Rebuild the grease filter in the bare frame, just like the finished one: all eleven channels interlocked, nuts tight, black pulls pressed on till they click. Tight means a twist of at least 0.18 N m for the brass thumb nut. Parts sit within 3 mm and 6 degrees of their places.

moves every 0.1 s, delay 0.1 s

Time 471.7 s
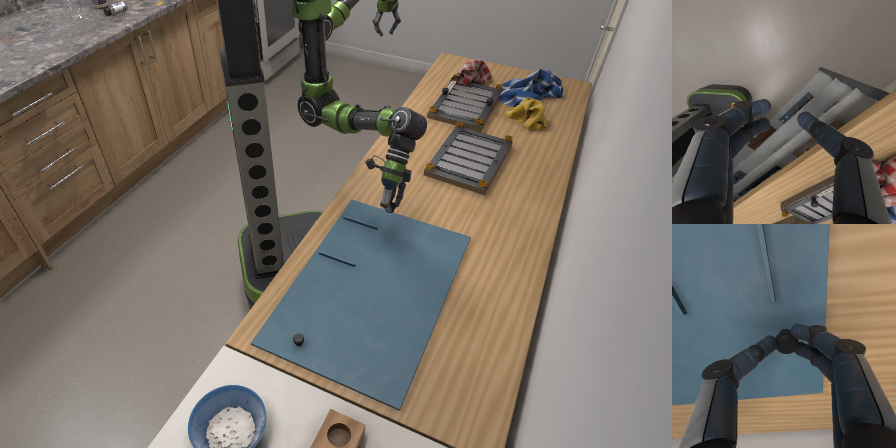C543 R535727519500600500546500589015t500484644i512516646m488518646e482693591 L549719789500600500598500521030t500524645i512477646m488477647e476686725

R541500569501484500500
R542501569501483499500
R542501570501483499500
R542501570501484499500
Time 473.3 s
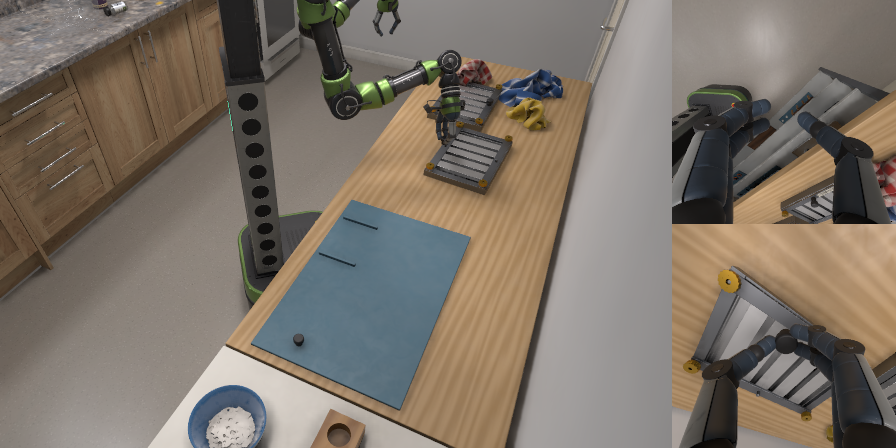C543 R588730607500600499477501597015t500484645i512515646m488517646e502690599 L549719790500600500598500521030t500524645i512477646m488477647e476686725

R518504530501493500500
R510502517
hold
R501499502501499499500
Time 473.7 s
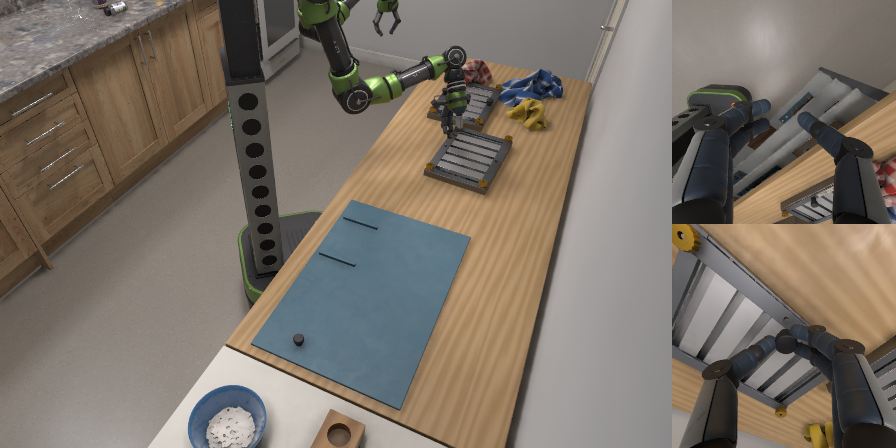C543 R593731614500600500472500596015t500484645i512515646m488517646e507688602 L549719790500600499598500521030t500524645i512477646m488477647e476686724

hold
hold
hold
hold
hold
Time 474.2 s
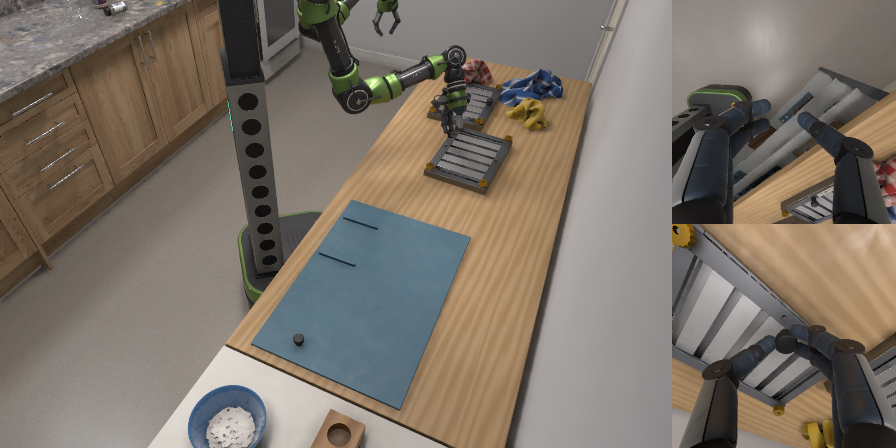C543 R593731615500600500471500596015t500484645i512515646m488517646e507688602 L549719790500600499598500521030t500524645i512477646m488477647e476686724

R500500498
hold
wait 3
R498502499t500521491i500484493m500482493
R495505498t500523489i500482492m500480492
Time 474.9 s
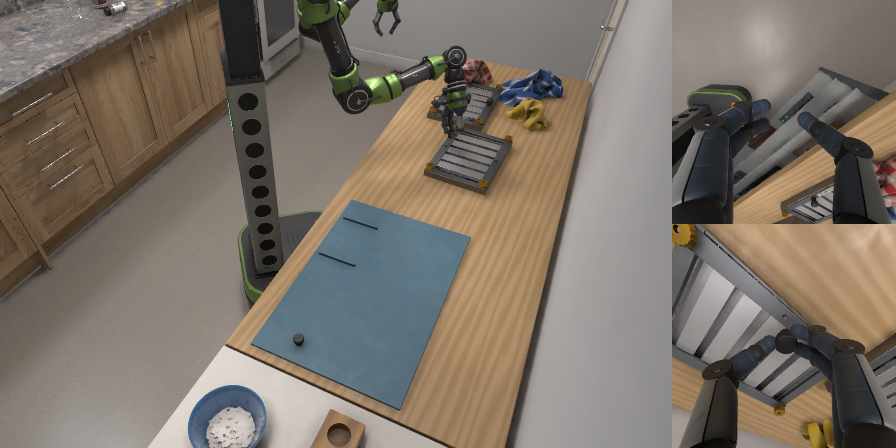C543 R593731614500600500471500596015t500484645i512515646m488517646e507688602 L549719790500600500598500521030t500524645i512477646m488477647e476686724

R492510498t500523489i500481492
R491513498m500479491
R492514498
R494513498
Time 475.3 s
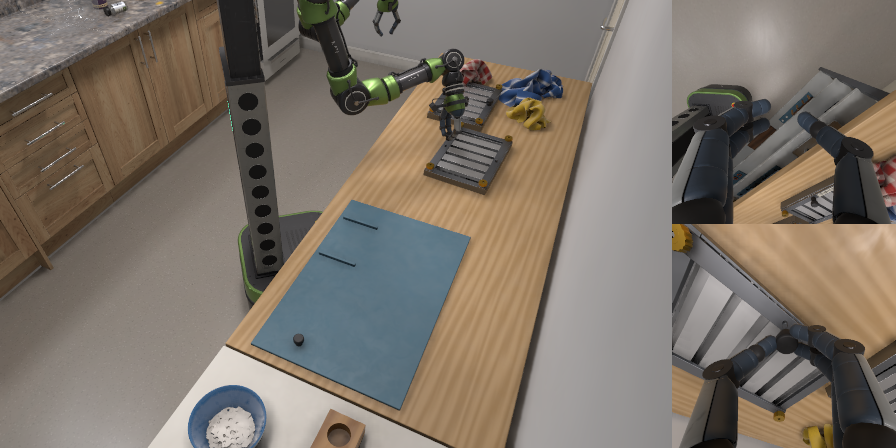C543 R591734614500600500471500596014t500485644i512515646m488517646e505689602 L549719790500600499598500521030t500524645i512477646m488477647e476686724

R497511498
R499508499
R499506499
R499504499
